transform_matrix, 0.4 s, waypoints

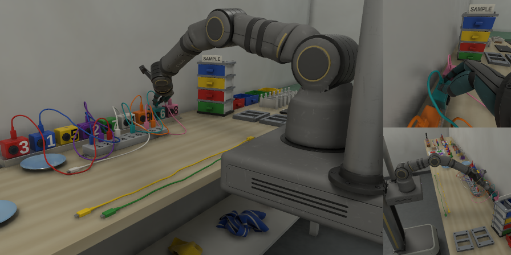R 723 -194 83, 69 -3 -72, -5 -100 -1, 1, tips 15 30 104, 15 49 105, 5 37 53. Base. Camera -162 674 326, 62 -74 -26, -77 -64 0
matrix: 0.721 -0.049 0.692 0.723 -0.039 -0.999 -0.030 -0.194 0.692 -0.006 -0.722 0.083; gripper: 0.001; thumb: 0.015 0.030 0.104; index: 0.015 0.049 0.105; middle: 0.005 0.037 0.053
base: 0.000 0.000 0.000

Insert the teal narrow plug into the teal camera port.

matrix: 0.723 -0.036 0.690 0.722 -0.021 -0.999 -0.030 -0.194 0.691 0.007 -0.723 0.075; gripper: 0.000; thumb: 0.019 0.048 0.097; index: 0.017 0.032 0.098
